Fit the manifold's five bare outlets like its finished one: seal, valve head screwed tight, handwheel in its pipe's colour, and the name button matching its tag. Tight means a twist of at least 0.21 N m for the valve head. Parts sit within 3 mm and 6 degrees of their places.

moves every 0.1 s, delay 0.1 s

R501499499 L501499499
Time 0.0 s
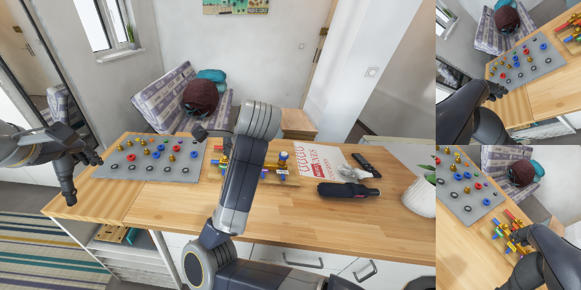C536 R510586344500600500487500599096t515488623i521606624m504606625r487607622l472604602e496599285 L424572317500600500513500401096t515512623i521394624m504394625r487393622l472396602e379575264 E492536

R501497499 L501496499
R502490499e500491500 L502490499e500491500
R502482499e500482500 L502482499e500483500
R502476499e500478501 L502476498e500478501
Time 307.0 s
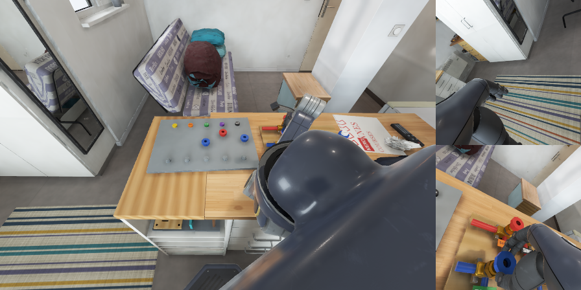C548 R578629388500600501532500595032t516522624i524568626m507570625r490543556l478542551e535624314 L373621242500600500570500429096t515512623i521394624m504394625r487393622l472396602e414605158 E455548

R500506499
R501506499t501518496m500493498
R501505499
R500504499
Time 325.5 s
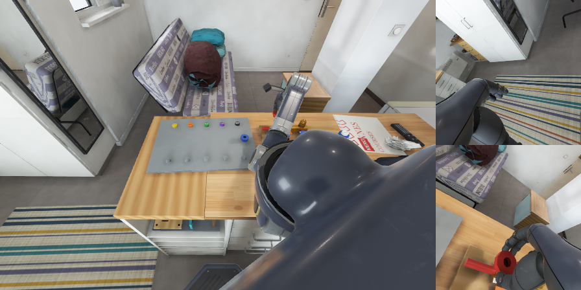C548 R579622416500600500522500598033t515522624i524569625m506571625r489543556l478542551e542608332 L373621242500600500570500429096t515512623i521394624m504394625r487393622l472396602e414605157 E455548

R551485501500505499500
R549487501500505500500
R547490502501505500500
R541495501501504499500
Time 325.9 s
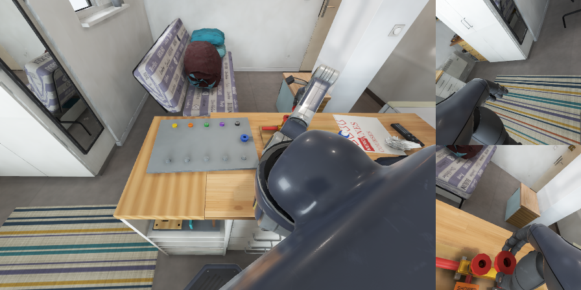C548 R601617417500600500529500596033t515522624i524569625m506571625r489543556l478542551e553598336 L373621242500600500570500429096t515512623i521394624m504394625r487393622l472396602e414605157 E455548

R534500500
R522506500500501500500
R512508500
R505505499
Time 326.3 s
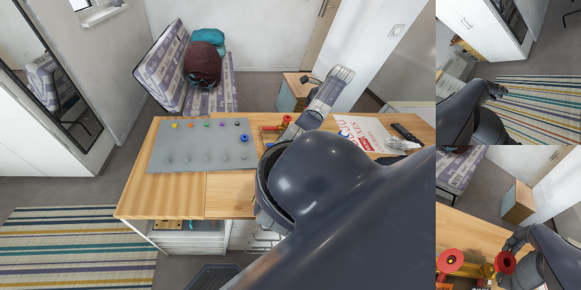C548 R611620418500600499531501595033t515522624i524569625m506571625r489543556l478542551e559592336 L373621242500600500570500429096t515512623i521394624m504394625r487393622l472396602e414605157 E455548

hold
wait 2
R500499499
R500501499
R500506498
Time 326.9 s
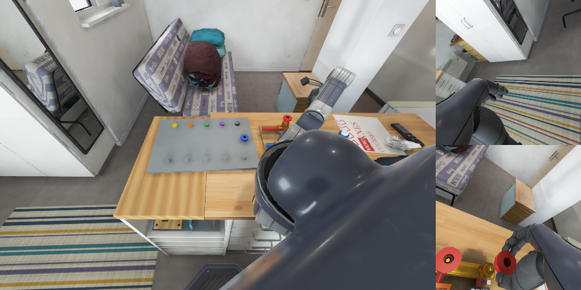C548 R612620418500600500531500595033t515522624i524569625m506571625r489543556l478542551e560593336 L373621242500600500570500429096t515512623i521394624m504394625r487393622l472396602e414605157 E455548

R499512498
R499515498
R499516498
R500513498
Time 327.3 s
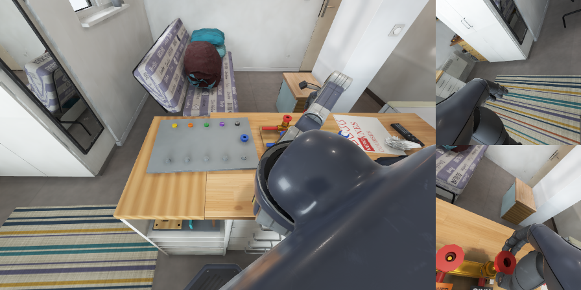C548 R612626418500600500531500595033t515522624i524569625m506571625r489543556l478542551e559596335 L373621242500600500570500429096t515512623i521394624m504394625r487393622l472396602e414605157 E455548

R500509498
R500507498
R500506499
R500505499
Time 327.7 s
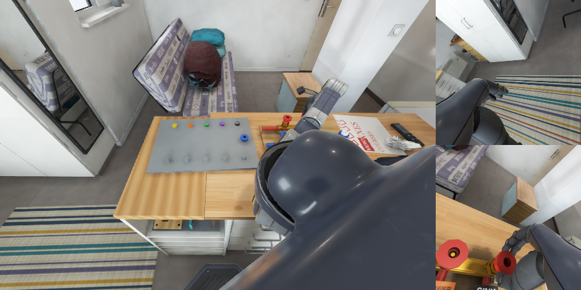C548 R611631418500600500531500595033t515522624i524569625m506571625r489543556l478542551e558597334 L373621242500600500570500429096t515512623i521394624m504394625r487393622l472396602e414605157 E455548

R500504498
R500504498
R500503499
hold
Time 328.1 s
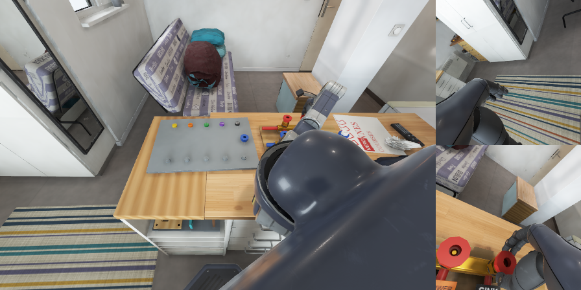C548 R612633418500600500531500595033t515522624i524569625m506571625r489543556l478542551e558598334 L373621242500600500570500429096t515512623i521394624m504394625r487393622l472396602e414605157 E455548

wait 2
R500500499t501513497i499494499m500494498
Rt500504500i500498500m500498500
R500499499t500499500i500501500m500501500
R500498499t500498500i500502500m500502500
R500493499t500497500i500503500m500503500
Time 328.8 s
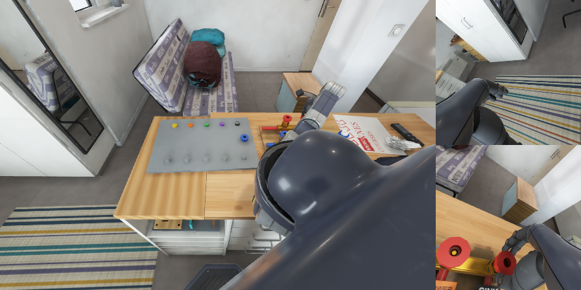C548 R611633418500600500531500595037t515520624i524571625m506572625r489543556l478542551e558598334 L373621242500600500570500429096t515512623i521394624m504394625r487393622l472396602e414605158 E455548

R499485498t500496500i500504500m500504500
R492477496501499500500t500496500i500506500m500505500r500498504l501498504
R481474495501498500500r500499504l500499503
R467481492500496500500r500498507l501498506
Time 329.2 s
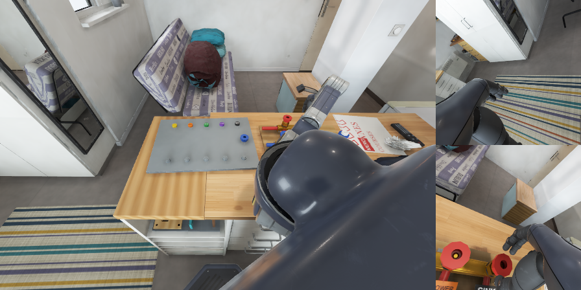C548 R607624417500600501530499595046t515516624i524577625m506577625r490542559l478540554e556598335 L373621242500600500570500429096t515512623i521394624m504394625r487393622l472396602e414605157 E455548

R455492490499495500500t500498500i500503500m500503500r500500504l500499503
R450501489500494500500m500502500r500500503l500500503
R450506488500494500500r500500502l500500502
R450508488499494501500r500500502
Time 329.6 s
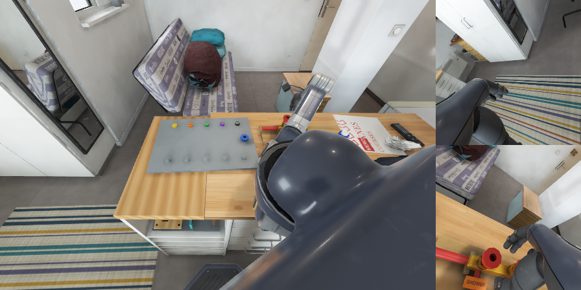C548 R587624413501600501522499598050t515514624i524579625m506580625r490541563l478540557e545609330 L373621242500600500570500429096t515512623i521394624m504394625r487393622l472396602e414605157 E455548

R450508489499494501500
R450509489500494500500r500500502l501500501
R450509489500493500500
R451509489499493501500r500499501
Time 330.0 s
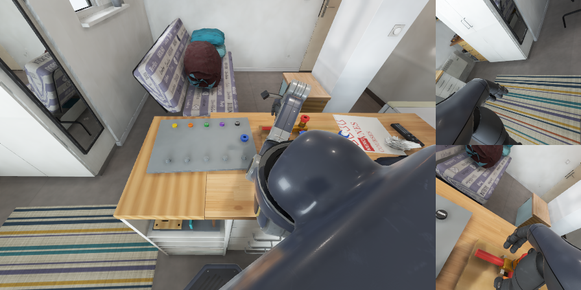C548 R564627408501600501513499599051t515514624i524579625m506580625r490541566l479540559e535618323 L373621242500600500570500429096t515512623i521394624m504394625r487393622l472396602e414605157 E455548

R451509489499494501500
R454510490500495501500
R458512490500495500500
R466515492500496500500
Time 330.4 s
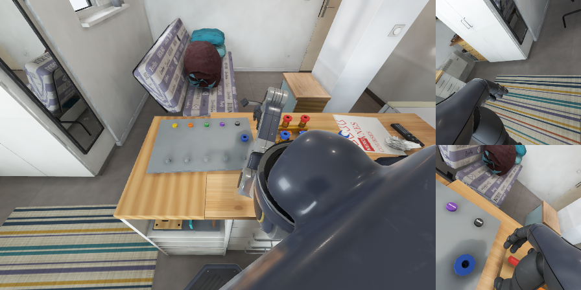C548 R544632404501600500504499600051t515514624i524579625m506580625r490540566l479540559e528624316 L373621242500600500570500429096t515512623i521394624m504394625r487393622l472396602e414605158 E455548

R474517494500497501500
R484516496
R493514498
R498508499
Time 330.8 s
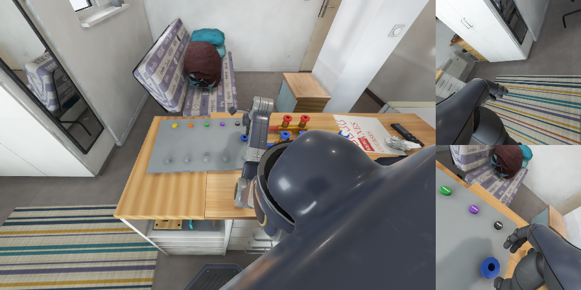C548 R536639403500600501502500600051t515514624i524579625m506580625r490540566l479540559e526627310 L373621242500600500570500429096t515512623i521394624m504394625r487393622l472396602e414605158 E455548

R500502499
R501500499
hold
R501501499
R501507499
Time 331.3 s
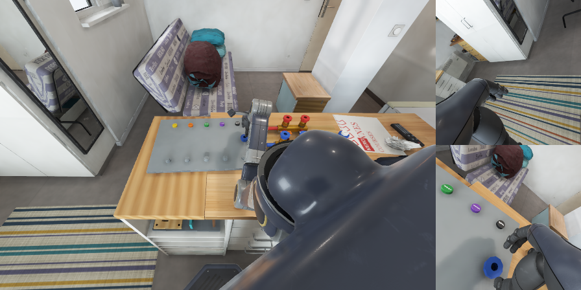C548 R535640402500600500502500600051t515514624i524579625m506580625r490540566l479540559e526627310 L373621242500600500570500429096t515512623i521394624m504394625r487393622l472396602e414605158 E455548

R501514499500502500500
R501517500
R501518500
R501517499
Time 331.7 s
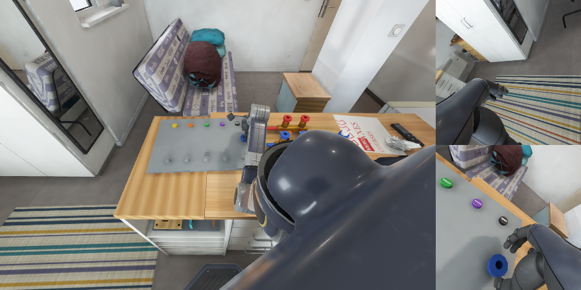C548 R536648403500600500503500600051t515514624i524579625m506580625r490540566l479540559e526628307 L373621242500600500570500429096t515512623i521394624m504394625r487393622l472396602e414605158 E455548

R501513499t500504500i500496500m500496500
R501509499t500508500i500492500m500492500
R501506499t501506500i500497500m500497500
Rt500502500i500497500m500497500
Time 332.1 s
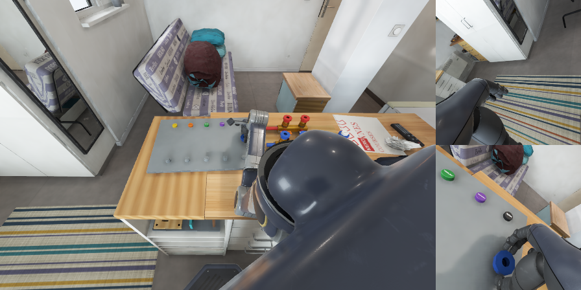C548 R536652402500600500503500600039t515520624i524574625m506574626r490540566l479540559e526629305 L373621242500600500570500429096t515512623i521394624m504394625r487393622l472396602e414605158 E455548

Rt500504500i500495500m500495500
hold
Rt500505500m500495500
Rt501506499m500498499
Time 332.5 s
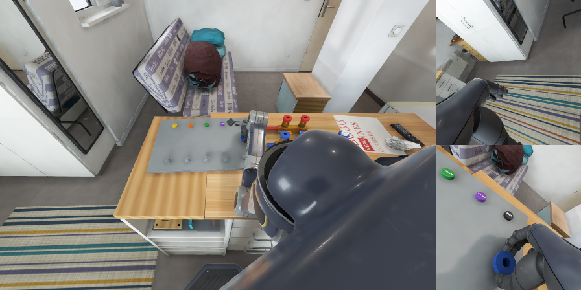C548 R536653402500600500503500600036t515520625i524571626m506571626r490540566l479540559e526629305 L373621242500600500570500429096t515512623i521394624m504394625r487393622l472396602e414605158 E455548

Rt501513497i499495499m500495498r500500497l500500498
Rt502519495i499492498m500492497
Rt501517496r500500497l501500497
Rt501518496i499490498m500490497r500500497
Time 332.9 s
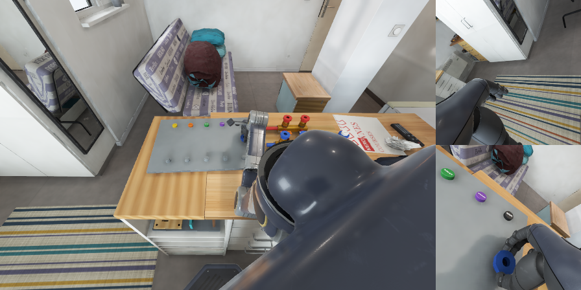C548 R536653402500600500503500600033t515523624i524571626m506571626r490540563l479540557e526629305 L373621242500600500570500429096t515512623i521394624m504394625r487393622l472396602e414605158 E455548

R500494499l501501498
R501486499r500500497l500500498
R503476499500501500500
R507468498t502518496r500501497l500500498
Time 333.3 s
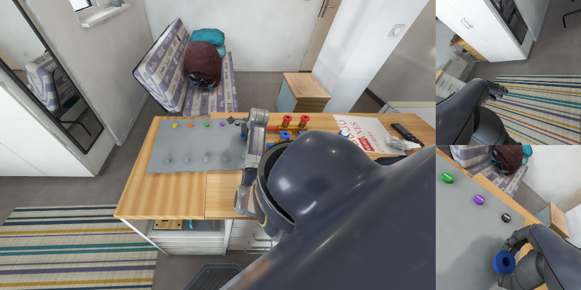C548 R536647402500600500504500600033t515523624i524570626m506571626r490540560l479540554e526628307 L373621242500600500570500429096t515512623i521394624m504394625r487393622l472396602e414605158 E455548

R516462497500502500500
R526461495500504500500
R536467494499504500500r500501498l500501498
R542474493499504500500
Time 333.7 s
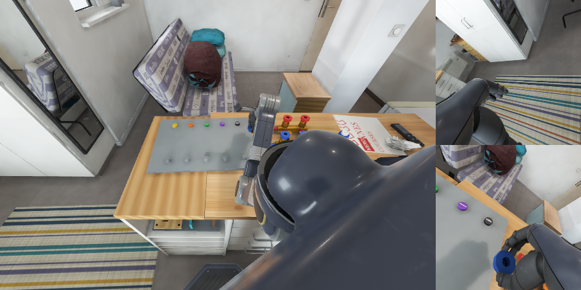C548 R547631401500600500509500600033t515523624i524570626m506571625r490541558l478540553e528624315 L373621242500600500570500429096t515512623i521394624m504394625r487393622l472396602e414605158 E455548

R546480492500504500500
R548485491500504500500r500501499l500501499
R549487491500505500500
R549487491500505500500
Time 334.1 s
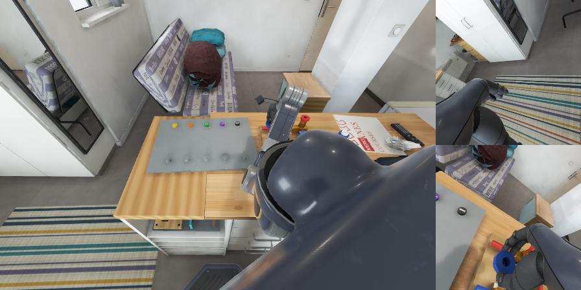C548 R567624397500600500515500599033t515523624i524570626m506571625r490542556l478542551e535620320 L373621242500600500570500429096t515512623i521394624m504394625r487393622l472396602e414605158 E455548

R549488491500504500500
R549488491500504500500
R549487491500504499500
R549487491500505499500
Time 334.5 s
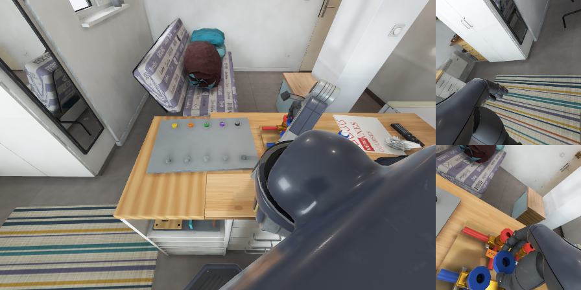C548 R589618393500600500521500598033t515523624i524570626m506571625r490542556l478542551e544615325 L373621242500600500570500429096t515512623i521394624m504394625r487393622l472396602e414605158 E455548

R549488491500505500500
R548489491500504500500
R546492492501504499500
R544496492501504499500
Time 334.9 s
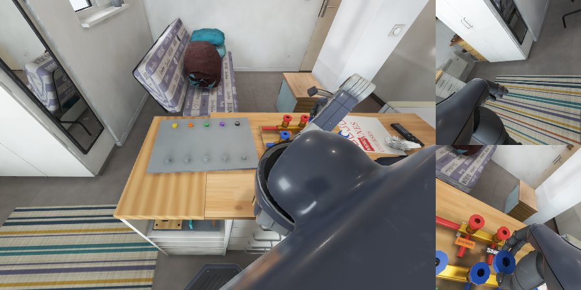C548 R610614390500600500528500596033t515523624i524570626m506571625r490542556l478542551e555607328 L373621242500600500570500429096t515512623i521394624m504394625r487393622l472396602e414605158 E455548

R536503493
R527510494500502500500
R516513496t503518496r500501500
R507513497
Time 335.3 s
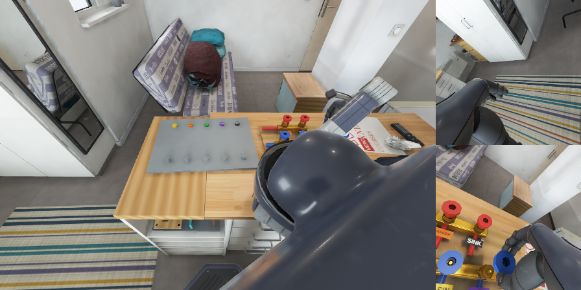C548 R623618388500600500531500595033t515523624i524570626m506571625r490543556l478542551e561604327 L373621243500600500570500429096t515512623i521394624m504394625r487393622l472396602e414605158 E455548

R501508498
R500502499
R500499499
hold
hold
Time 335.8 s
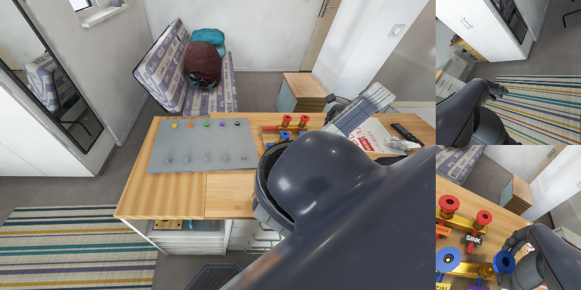C548 R623620388500600500531500595033t516522624i524570626m506570625r490543556l478542551e561605326 L373621243500600500570500429096t515512623i521394624m504394625r487393622l472396602e414605158 E455548

hold
R500499498
R499499498
hold
R500499498
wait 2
R501507499
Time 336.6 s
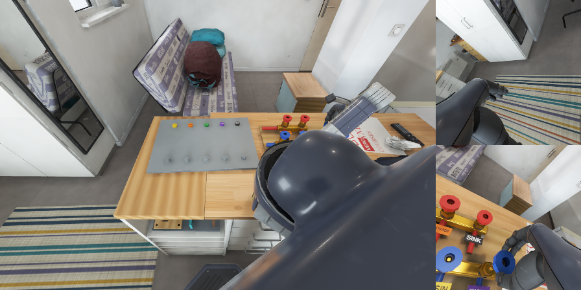C548 R623620388500600500531500595033t516522624i524570626m506570625r490543556l478542551e561605326 L373621243500600500570500429096t515512623i521394624m504394625r487393622l472396602e414605158 E455548

R502514499
R502517498
R502515498
R501512498
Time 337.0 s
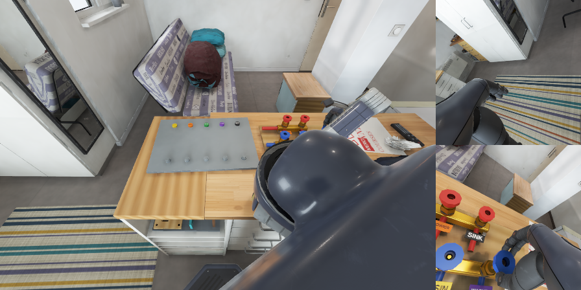C548 R623626387500600500531500595033t516522624i524570626m506570625r490543556l478542551e560608325 L373621243500600500570500429096t515512623i521394624m504394625r487393622l472396602e414605158 E455548

R500509499
R500507499
R500506499
R500505498
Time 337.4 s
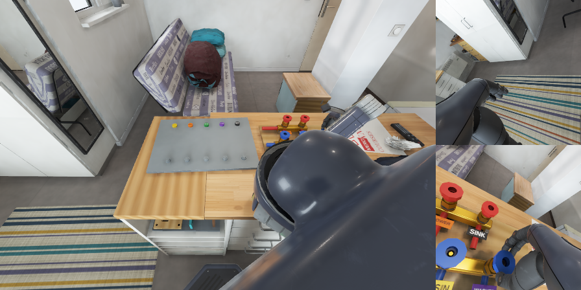C548 R624630388500600500531500595033t516522624i524570626m506570625r490543556l478542551e559609324 L373621243500600500570500429096t515512623i521394624m504394625r487393622l472396602e414605158 E455548

R500505498
R500504499
R500503499
R501501498
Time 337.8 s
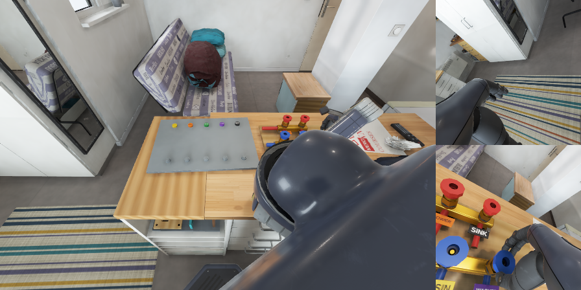C548 R623633388500600500531500595033t516522624i524570626m506570625r490543556l478542551e559610323 L373621243500600500570500429096t515512623i521394624m504394625r487393622l472396602e414605158 E455548

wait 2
Rt500514497i498492498m500494498
R500499499t500505499i499497499m500498499
Rt500499500i500501500m500501500
R501498499t500498500i501502500m500502500
R501492498t501497500i500503500m500503500
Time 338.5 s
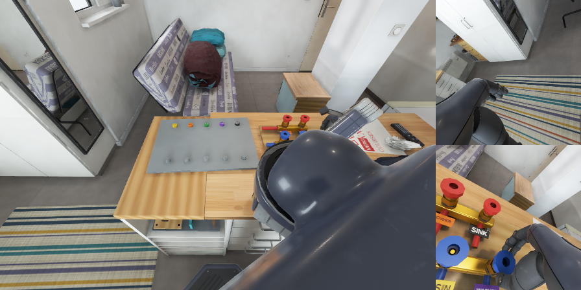C548 R623633388500600500531500595036t515521625i524571626m506572625r490543556l478542551e559610323 L373621243500600500570500429096t515512623i521394624m504394625r487393622l472396602e414605158 E455548

R499485499t500496500i500504500m500504500
R490477503t500495500i500506500m500505500r500498503l501498504
R480474508500499500500i500504500r500499503l500499503
R468479514500498500500t500499500r500498507l501498506
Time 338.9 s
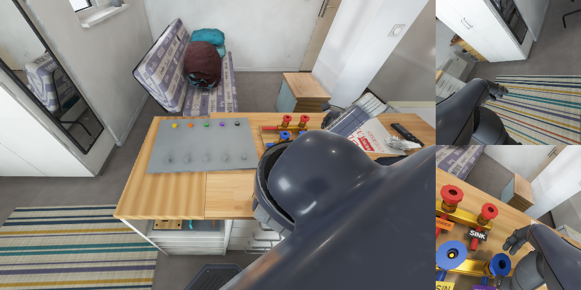C548 R620625389500600500531500595046t515516625i524577626m506577626r490542558l478541553e558608326 L373621243500600500570500429096t515512623i521394624m504394625r487393622l472396602e414605158 E455548

R457489519t500504500i499496500m500496500r500498508l501499506
R452498521500498500500t500507499i499497499m500497499r500499506
R452503521t500504500i500497500m500497500
R453506521500498501500t500505499i500497499m500498499
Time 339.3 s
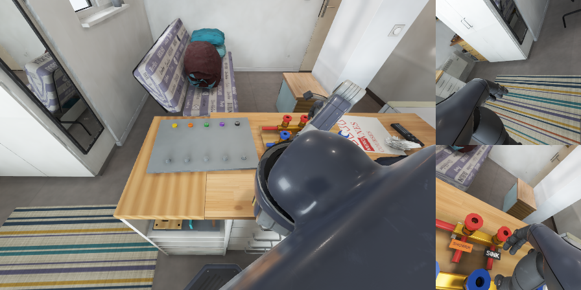C548 R602622398501600500528500596040t515520624i524575625m506575625r490540566l479539559e548611327 L373621243500600500570500429096t515512623i521394624m504394625r487393622l472396602e414605158 E455548

R453507520500498501500t500509499i500495500m500495499r500500497l500500498
R452507520500498500500t500501500i500499500m500499500r499500500l500499500
R452507521500498500500t499496501r500500501l500500501
R452506522501498500500
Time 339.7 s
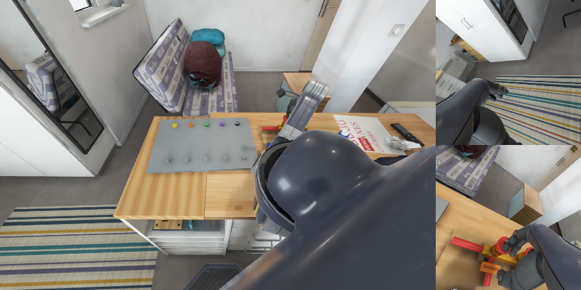C548 R580625408500600500525500597032t515525624i524572625m506572625r490540565l479539559e539614327 L373621242500600500570500429096t515512623i521394624m504394625r487393622l472396602e414605158 E455548

R453507521501498500500
R453507521500497500500t500499500
R453507521
R452507521500498501500
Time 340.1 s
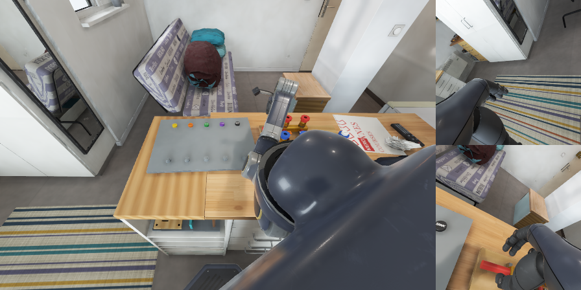C548 R559628418501600500522500598038t515520625i524573625m506573625r490540566l479539560e531614328 L373621242500600500570500429096t515512623i521394624m504394625r487393622l472396602e414605157 E455548

R453508520501498501500
R455510520501498500500
R459513518500498500500
R466515515
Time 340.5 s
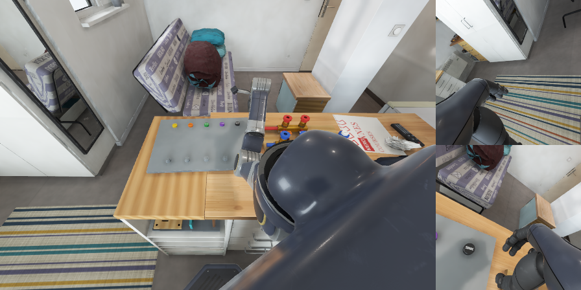C548 R538633427500600500519500598038t515520624i524573625m506573625r490540566l479539560e525611331 L373621242500600500570500429096t515512623i521394624m504394625r487393622l472396602e414605157 E455548

R475518511501499500500
R485517506
R493514502
R498508500
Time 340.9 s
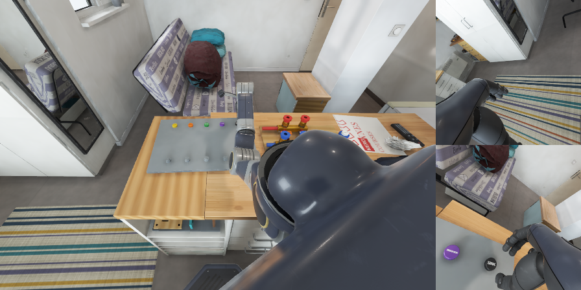C548 R529641432500600500518500598038t515520624i524573625m506573625r490540566l479539560e522611331 L373621242500600500570500429096t515512623i521394624m504394625r487393622l472396602e415605157 E455548

hold
hold
R501499499
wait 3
R502499500
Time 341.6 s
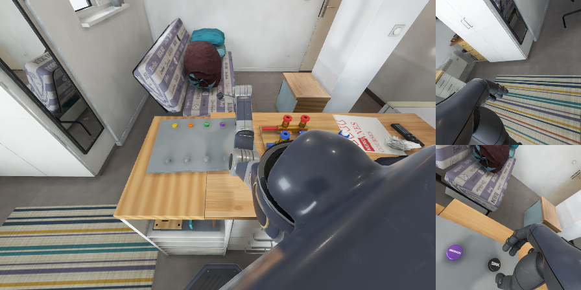C548 R528642432500600500518500598038t515520624i524573625m506573625r490540566l479539560e522611330 L373621242500600500570500429096t515512623i521394624m504394625r487393622l472396602e414605157 E455548

hold
R501499499
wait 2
R501507501
R502515503
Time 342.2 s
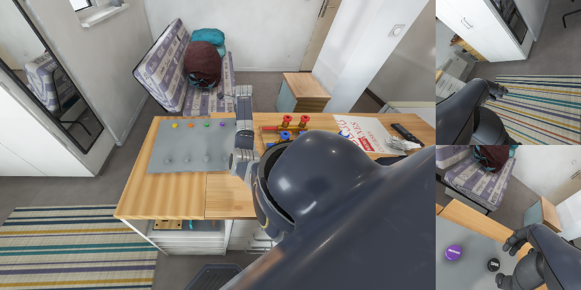C548 R528642432500600501518499598038t515520624i524573625m506573625r490540566l479539560e522611331 L373621242500600500570500429096t515512623i521394624m504394625r487393622l472396602e414605157 E455548

R502518502
R501518501
R501516500500500500500
R501513499t500505500i500496500m500496500
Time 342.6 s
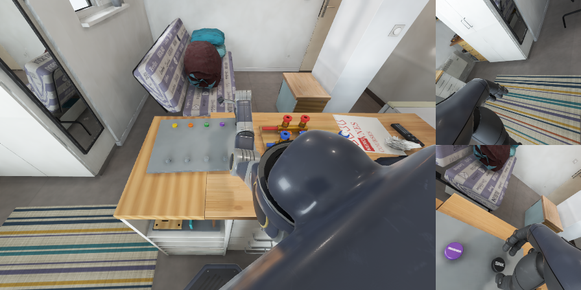C548 R529651433500600500518500598038t515520624i524573625m506573625r490540566l479539560e523611330 L373621242500600500570500429096t515512623i521394624m504394625r487393622l472396602e414605157 E455548

R500510499t500508500i500493500m500493500
R500507499t501505499i500498500m500498500r500500499l500500499
R500503499t500502500i500498500m500498500r499500500l500499500
R500501499500499500500t500504500i500496500m500495500
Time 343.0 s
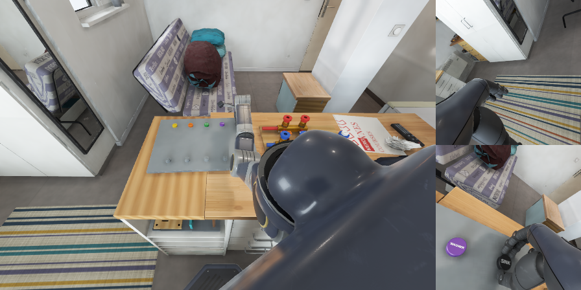C548 R529655433500600500518500598027t515526624i524568625m506569625r490540566l479539559e523612330 L373621242500600500570500429096t515512623i521394624m504394625r487393622l472396602e414605157 E455548

Rt500503500m500495500
R501501499500501500500t500504500i500496500m500496500
R501501500t501504499i499500500m500499499r501500499l500501499
Rt501510497i499498499m500497498r501500497l501501498
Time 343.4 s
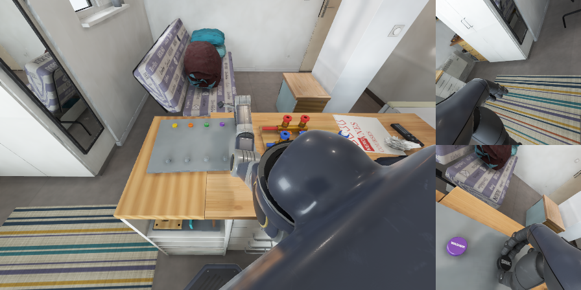C548 R529655434500600500518500598023t515527625i524564625m506565626r490540566l478538560e523612330 L373621242500600500570500429096t515512623i521394624m504394625r487393622l472396602e414605158 E455548

Rt501515495i499495498m500495497l501501497
Rt501513496r500500497
R501499499i499494499m500493498r500500497l501500497
R500494499
